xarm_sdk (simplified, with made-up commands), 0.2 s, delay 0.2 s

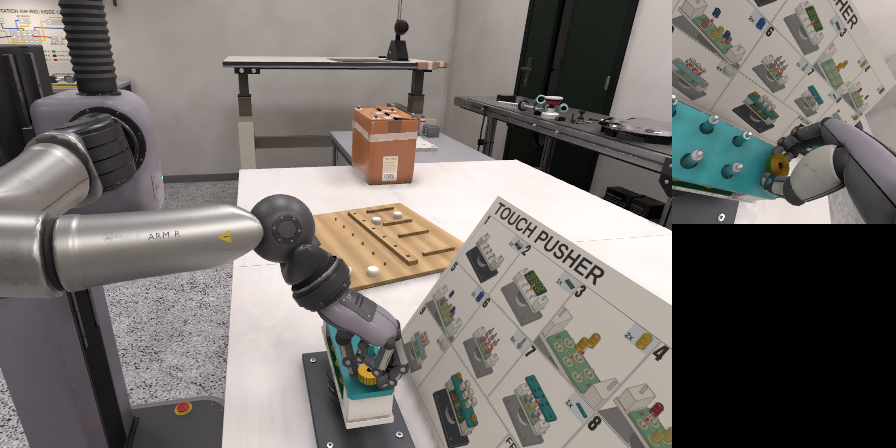R 418 -459 865, 0 2 -100, 90 -43 -1, 20, tips 13 24 104, 20 56 105, 5 57 105, -9 36 47. Base. Camera 300 -837 1220, 18 90 -39, 98 -19 2
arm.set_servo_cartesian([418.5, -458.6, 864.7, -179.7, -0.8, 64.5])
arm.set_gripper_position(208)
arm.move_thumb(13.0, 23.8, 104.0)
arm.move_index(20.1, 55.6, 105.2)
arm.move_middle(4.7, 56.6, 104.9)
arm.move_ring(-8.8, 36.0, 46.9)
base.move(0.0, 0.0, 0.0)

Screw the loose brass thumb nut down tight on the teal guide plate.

arm.set_servo_cartesian([417.5, -461.1, 864.8, -179.7, -0.1, 9.6])
arm.set_gripper_position(51)
arm.move_thumb(14.1, 36.2, 100.2)
arm.move_index(18.8, 48.1, 103.2)
arm.move_middle(5.3, 49.3, 102.5)
arm.move_ring(-8.8, 35.7, 47.2)
base.move(0.1, 0.0, 0.0)
